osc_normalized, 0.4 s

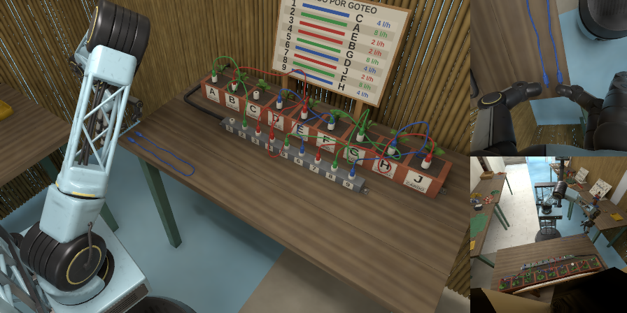R 452 490 83, 18 -18 -97, -98 9 -20, 22, tips 0 -24 158, 30 122 160, 0 22 160, -30 125 157. Base. Camera 120 -594 953, 42 56 -72, 76 -65 -6

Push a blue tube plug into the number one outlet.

[-0.092, -0.008, -0.143, 0.226, 0.143, -0.193, 0.71, 0.000, 0.000, 0.000, 0.000, 0.000, 0.000, 0.000, 0.000, 0.000, 0.000, 0.000, 0.000, 0.000, 0.000, 0.000]
